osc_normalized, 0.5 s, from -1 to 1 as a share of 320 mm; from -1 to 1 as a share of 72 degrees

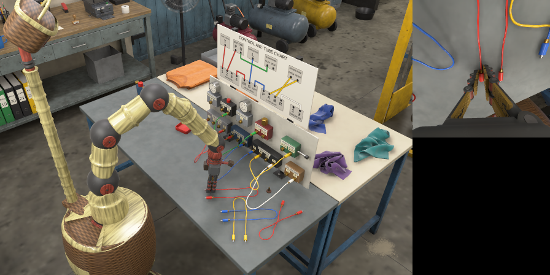R 482 -201 21, -7 7 -99, -74 -67 1, 12. Base. Camera -584 -1046 1394, 61 50 -61, 62 -78 -2

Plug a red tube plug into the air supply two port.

[0.001, 0.218, 0.210, -0.004, 0.000, -0.192, 0.99, 0.000, 0.000, 0.000]
